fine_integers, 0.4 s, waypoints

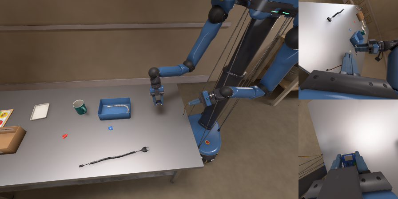R 555 -239 159, 13 39 -91, 69 -69 -20, 43. L 456 -53 228, 64 -61 -46, -21 -72 66, 0. Base. Camera 1096 191 941, -48 -47 -74, -71 70 2
55488,-23879,15920,-25974,-10177,-3812,4273,45552,-5338,22790,21925,877,9250,39,0,0,0

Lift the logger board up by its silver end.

55766,-18050,19174,-25604,-1440,-2604,3297,45067,-5405,22803,21775,802,9481,7,-7,-9,0
